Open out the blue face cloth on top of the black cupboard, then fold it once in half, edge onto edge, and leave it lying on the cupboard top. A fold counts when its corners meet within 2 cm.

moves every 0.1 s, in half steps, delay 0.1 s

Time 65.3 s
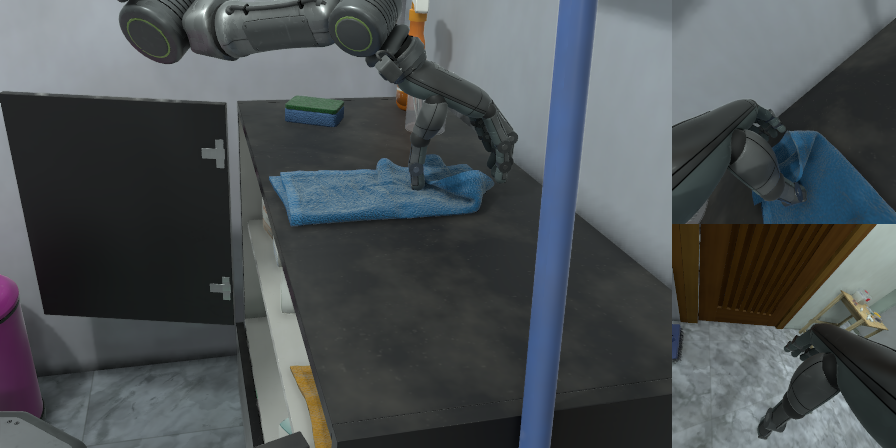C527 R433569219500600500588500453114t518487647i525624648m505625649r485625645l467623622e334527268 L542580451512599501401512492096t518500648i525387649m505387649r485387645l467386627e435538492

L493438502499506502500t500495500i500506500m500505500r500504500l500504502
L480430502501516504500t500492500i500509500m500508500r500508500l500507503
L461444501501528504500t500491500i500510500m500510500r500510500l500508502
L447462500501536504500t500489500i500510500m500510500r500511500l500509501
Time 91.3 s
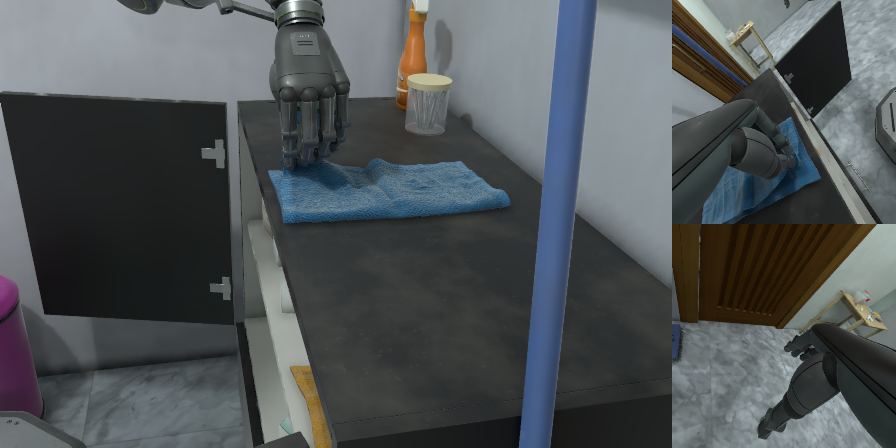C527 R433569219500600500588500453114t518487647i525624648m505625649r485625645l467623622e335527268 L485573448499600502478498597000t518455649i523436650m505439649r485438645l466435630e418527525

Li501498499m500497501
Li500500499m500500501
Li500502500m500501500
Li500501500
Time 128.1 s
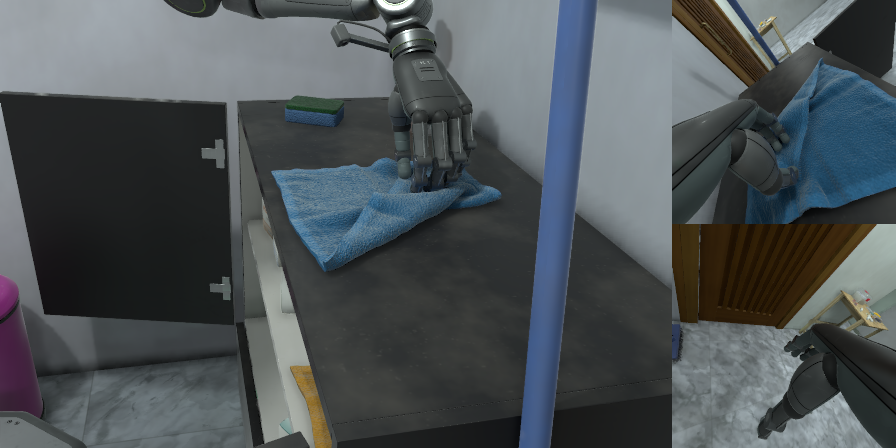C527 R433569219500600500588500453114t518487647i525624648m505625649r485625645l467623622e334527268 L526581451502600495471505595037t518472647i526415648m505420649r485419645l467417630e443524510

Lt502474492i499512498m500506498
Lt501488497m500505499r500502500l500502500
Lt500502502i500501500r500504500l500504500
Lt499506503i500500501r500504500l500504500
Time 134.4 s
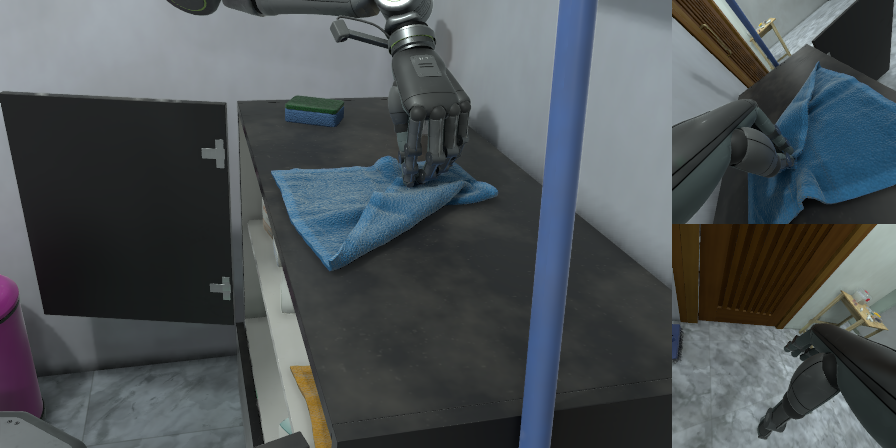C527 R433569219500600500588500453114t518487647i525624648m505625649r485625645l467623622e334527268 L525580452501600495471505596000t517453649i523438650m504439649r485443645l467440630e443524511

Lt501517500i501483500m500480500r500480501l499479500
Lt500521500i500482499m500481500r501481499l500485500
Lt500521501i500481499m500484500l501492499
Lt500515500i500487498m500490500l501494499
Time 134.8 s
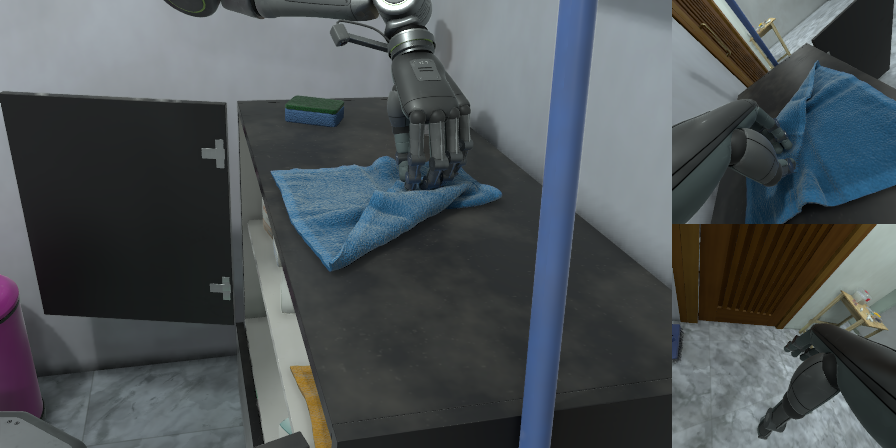C527 R433569219500600500588500453114t518487647i525624648m505625649r485625645l467623622e334527268 L526581451501600495471505596023t518464648i525424650m505422649r485422646l466421631e443524510

Lt500511500m500493500
Lt500508500
Lt500492500i500501501m500501500r500501500
Lt501478497i500508500m500506499
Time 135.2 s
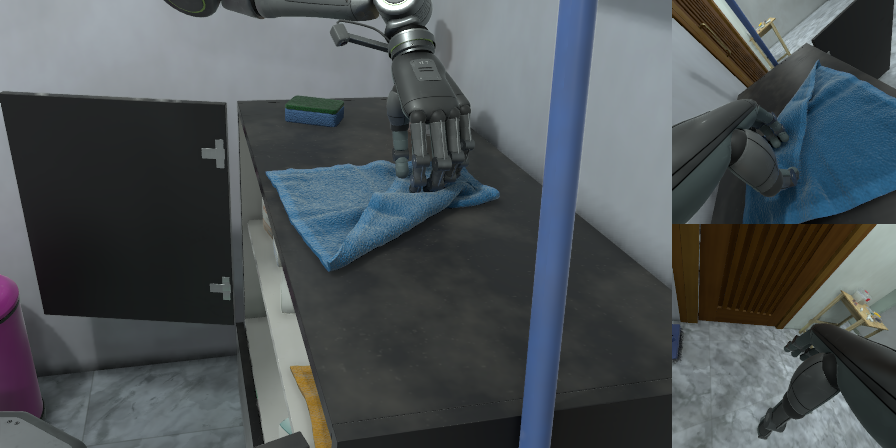C527 R433569219500600500588500453114t518487647i525624648m505625649r485625645l467623622e334527268 L526581451501600495471505596045t518475647i525412648m505413649r485417645l467415630e443524510

Lt503468492i499514498m500509498
Lt503473491i499514497
Lt501488496i500508498m500505499r500502500l500503500
Lt499503503i500501501m500502501r500504500l500504500
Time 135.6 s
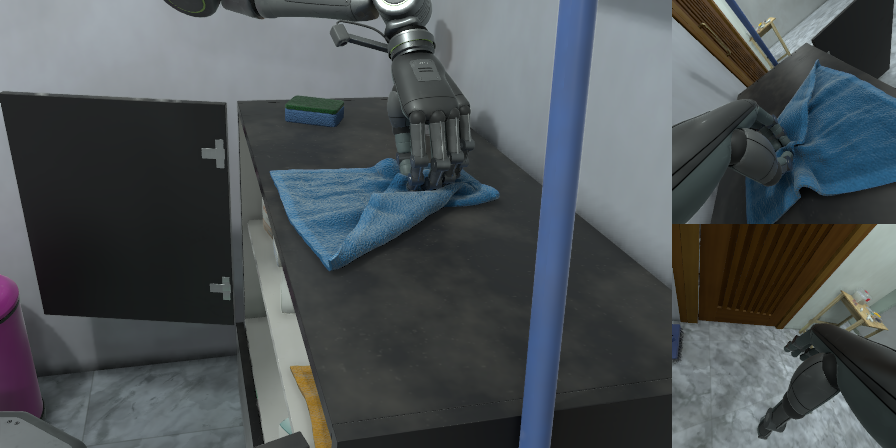C527 R433569219500600500588500453114t518487647i525624648m505625649r485625645l467623622e335527268 L525581451501600495471505596007t520447641i524424647m505420647r485418645l467415630e443524510

Lt499508504i500499501m500500501l500504500
Lt499509504i500498501m500500501r500503500l500504500
Lt499508503m500501501r500503500l500504500
Lt499506502i500498501m500500501
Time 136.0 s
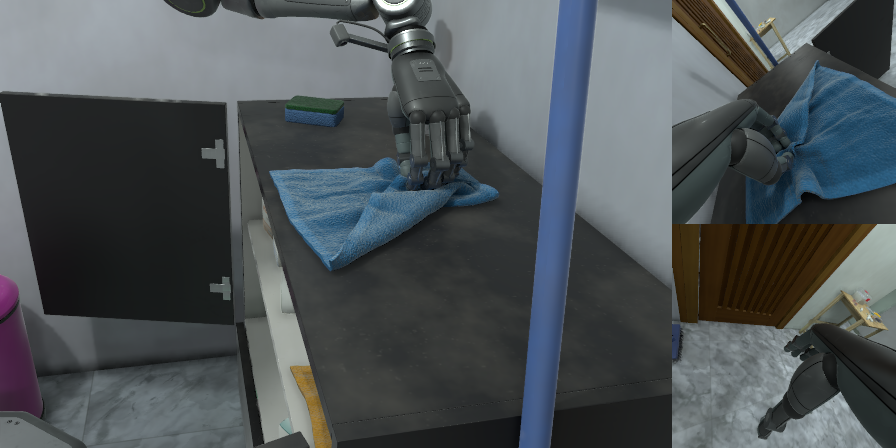C527 R433569219500600500588500453114t518487647i525624648m505625649r485625645l467623622e334527268 L525581451501600495471505596013t519453644i524423648m505421648r485422645l467419630e443524510

Lt499506502i500498501
Lr500501500
Lt500504501
L497492501t500503501i500499500
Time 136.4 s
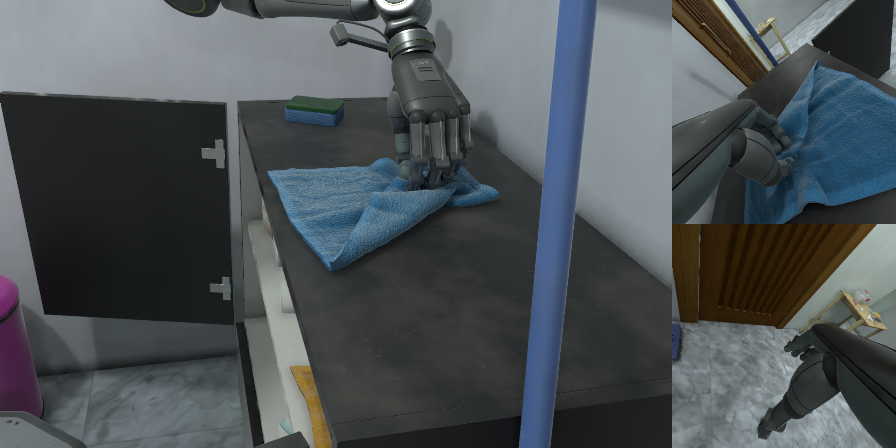C527 R433569219500600500588500453114t518487647i525624648m505625649r485625645l467623622e334527268 L525581451501600495471505596020t518459647i525421649m505422649r485425645l467422630e443524510

L497476501500498500500t500503501
L497464503t501496499i500502500m500501500
L495456502t502485496i500507499m500504499
L493462502t503475491i500513497m500507498
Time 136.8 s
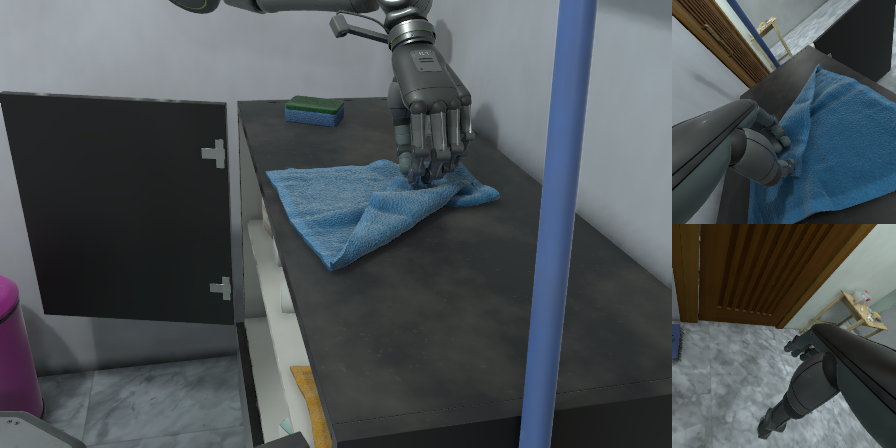C527 R433569219500600500588500453114t518487647i525624648m505625649r485625645l467623622e334527268 L525577452501600495470505595019t518459647i525422649m505422649r485425645l467422630e443523512

L493476502t499506502i500498501m500500501r500501500l500501500
Lt498514505i500497502m500500502r500502500l500503500
Li500499502m500501501
Lt500503501i501500500m500501500l500501500
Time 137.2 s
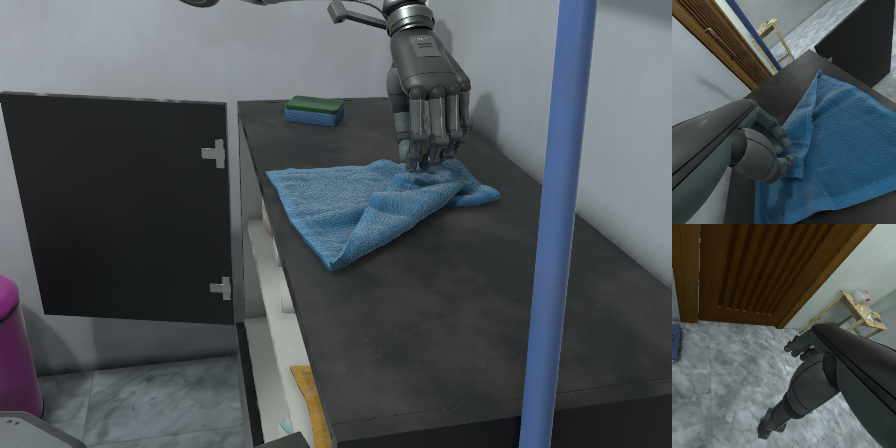C527 R433569219500600500588500453114t518487647i525624648m505625649r485625645l467623622e334527268 L525574452501600495470505595016t518458648i525424649m505425649r485426645l467424630e443521514

L499502502t500502500i500503500m500502500
L499508504m500501500
L500516506
L498526506503500499500
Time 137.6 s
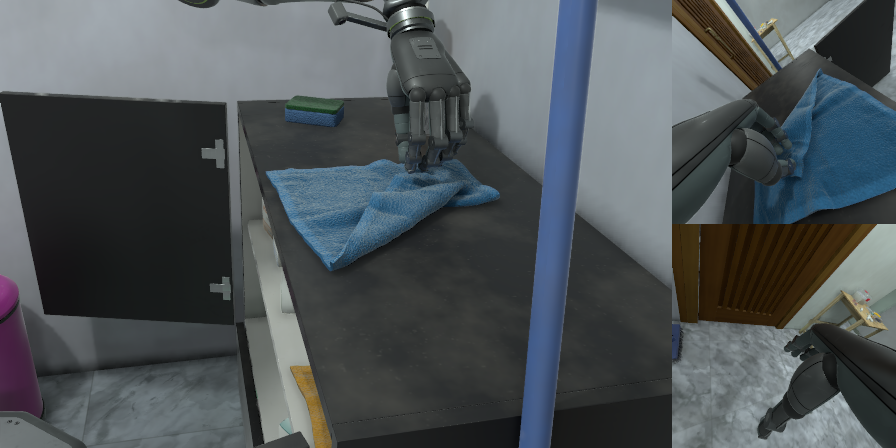C527 R433569219500600500588500453114t518487647i525624648m505625649r485625645l467623622e334527268 L525575452501600495471505595016t518461648i525427649m505427649r485427645l467425630e443521514

L499530504
L497530501
L499522502
L497512501500500500500
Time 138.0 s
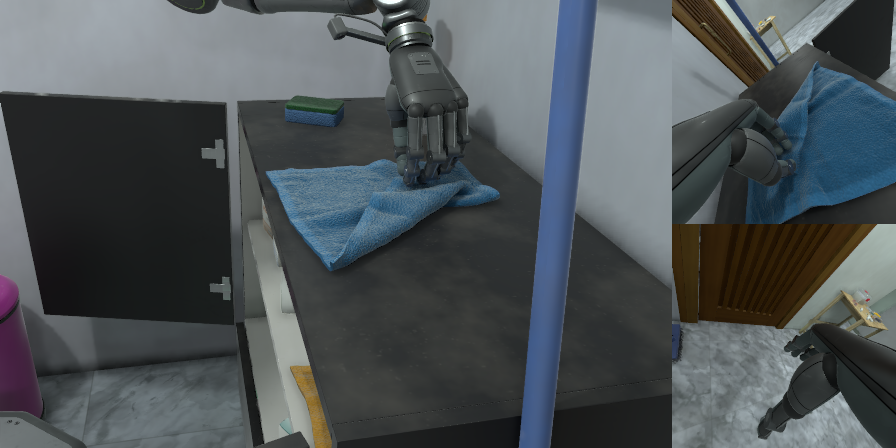C527 R433569219500600500588500453114t518487647i525624648m505625649r485625645l467623622e334527268 L525580453502600496471504595016t518462648i525428649m505427649r485427645l467425630e442523512

L498502499
hold
hold
Li501499500
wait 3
Lt500498500i500502500m500501500r500501500l501501500
Lt500495500i500505500m500505500r500504500l501505500
Lr500505500
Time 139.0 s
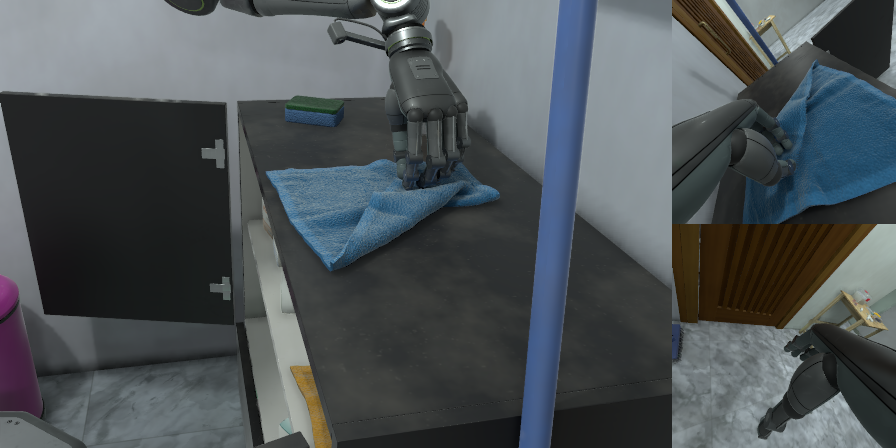C527 R433569219500600500588500453114t518487647i525624648m505625649r485625645l467623622e335527268 L525581453502600496471504595016t518461648i525428649m505428649r485427645l467425630e442524511

Lt500495500i500506500m500505500r500505500l500504500
Lt500495500i499506500m500505500r500505500l500504500
Lt500495500i499506500m500505500r500505500l500504500
Lt500494500i500507500m500506500r500505500l500504500
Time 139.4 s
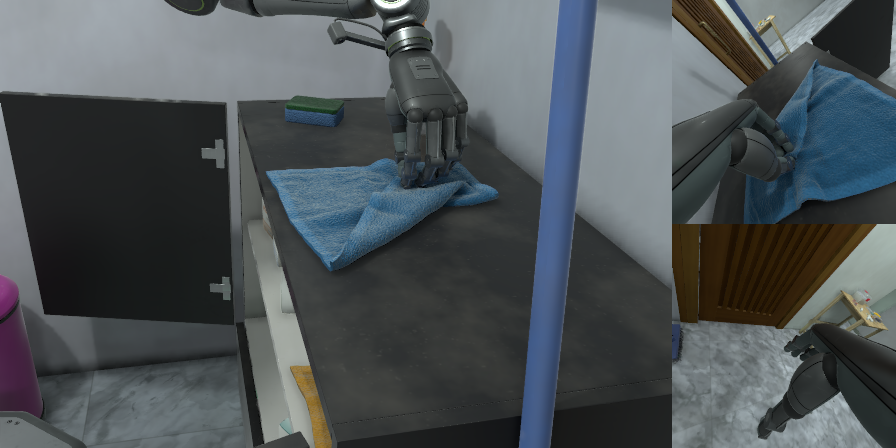C527 R433569219500600500588500453114t518487647i525624648m505625649r485625645l467623622e334527268 L525581453502600496471504595005t518456648i525434650m505434649r485433645l467431630e442524511

Lt500494500i500508499m500506500r500505500l500504500
Lt500492499m500506499r500505500l500505500
L499500502t501489497i499507498m500503498r500505500l500506500
Lt502477492i499513496m501506497
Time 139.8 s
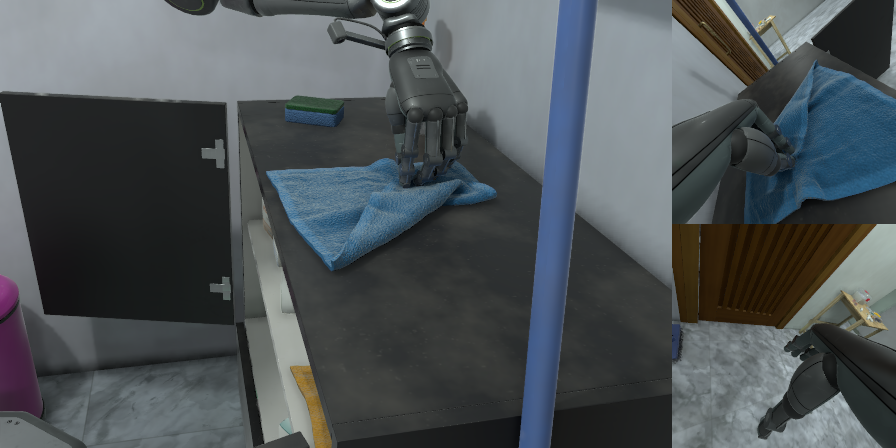C527 R433569219500600500588500453114t518487647i525624648m505625649r485625645l467623622e334527268 L525581453502600496471504595000t517455650i525438650m504439650r485439645l467436630e442524511

Lt504466486i498518493m501509496
L499498502t504464484i497521491m501509495
L500492500i497521491
L501482498m501507496
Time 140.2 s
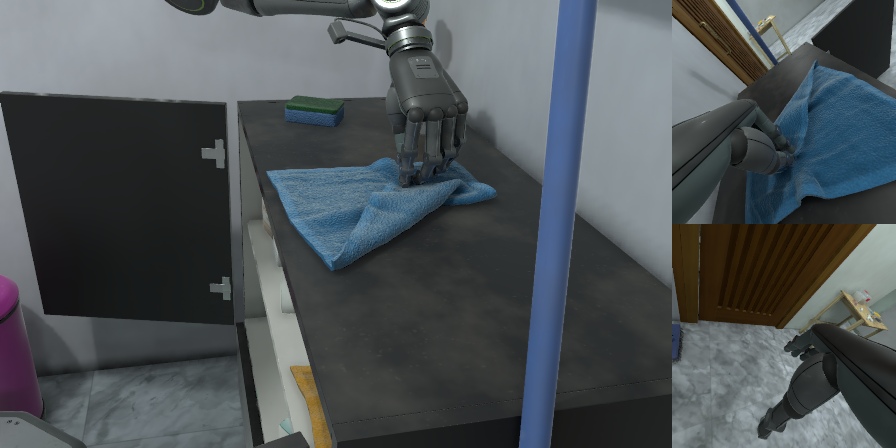C527 R433569219500600500588500453114t518487647i525624648m505625649r485625645l467623622e335527268 L525581453502600496471504595000t517445647i527441649m505442649r485443645l467440630e442524511

L502462494
L502452494
L501460496t506475488
Li499521491
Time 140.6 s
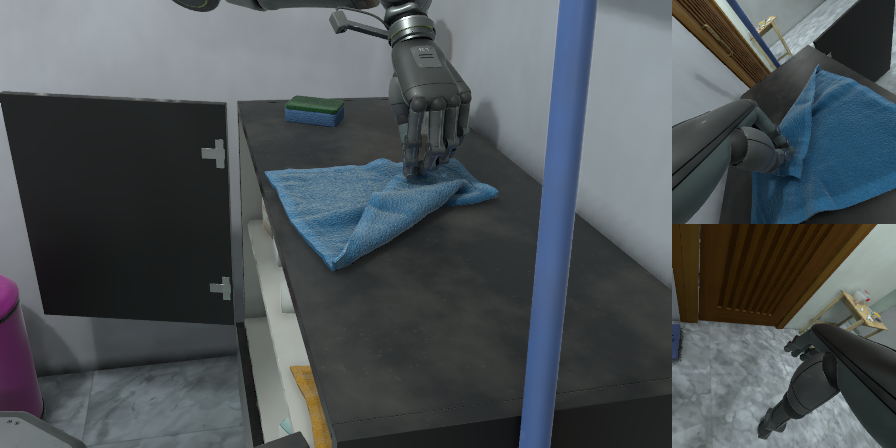C527 R433569219500600500588500453114t518487647i525624648m505625649r485625645l467623622e335527268 L525577452502600496471505595000t516443646i524438650m505440649r485443645l467440630e443522513

hold
L498498499t502506502i501502499m500499500r500496500l500496500
L498498499
Lt503503501i501504499
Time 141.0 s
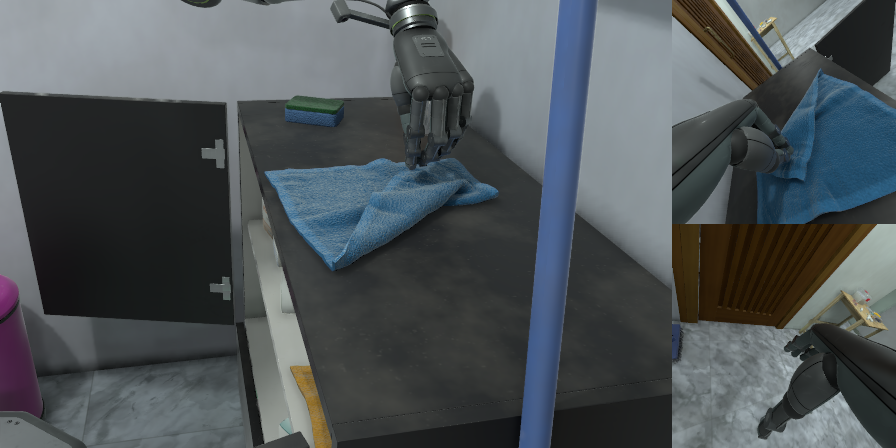C527 R433569219500600500588500453114t518487647i525624648m505625649r485625645l467623622e334527268 L526573452501600496471504595000t516444646i524437650m505440649r485442645l467440630e444521513

Lt502496498i499507497m500502498
Lt501500499i499505498m500500499
Lt501502500i500503499m500499500
Li500503499m500499501
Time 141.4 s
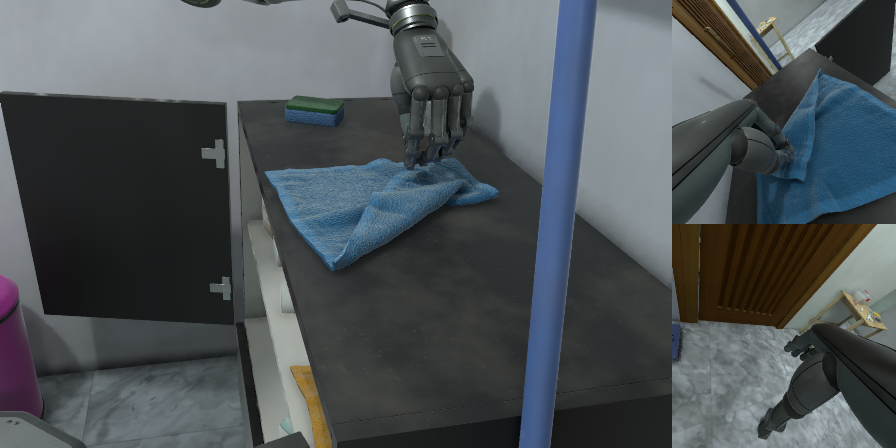C527 R433569219500600500588500453114t518487647i525624648m505625649r485625645l467623622e334527268 L526573452501600496471504595000t516445646i526437650m504440649r485439645l467437630e444521513

Lt501502500m499499501
L497498501500504500500t500504500i500501499m499498500r500498500l500498500
L497498501500510500500t500511501i501491502m499491501r499493500l500493501
L497498503500520500500t500517502i501488501m499486502r500492499l500491500
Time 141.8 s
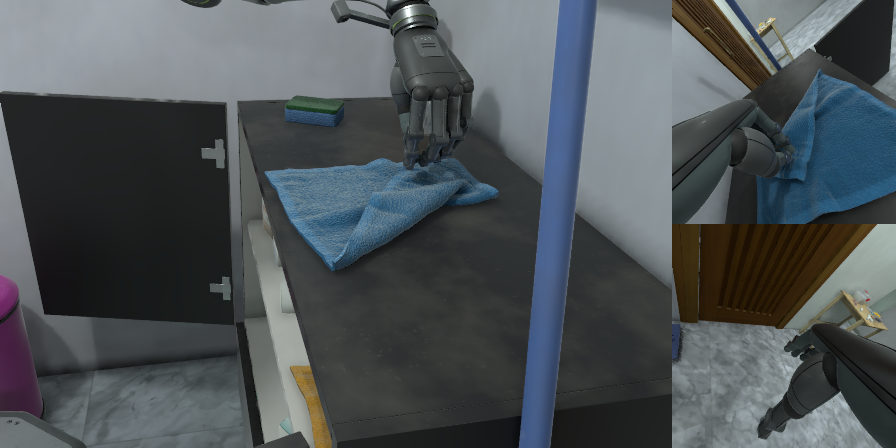C527 R433569219500600500588500453114t518487647i525624648m505625649r485625645l467623622e334527268 L526573452501600496472504596000t516447646i526437650m504438649r485438645l467435630e444521513

L497500503498530499500t501516502i500488500m500487501r500492499l500489500
L494500504498538499500i499493499m501493500r500491500
L494500504500542500500t501503500i499497499l500495500
L494500504500542500500m501500499
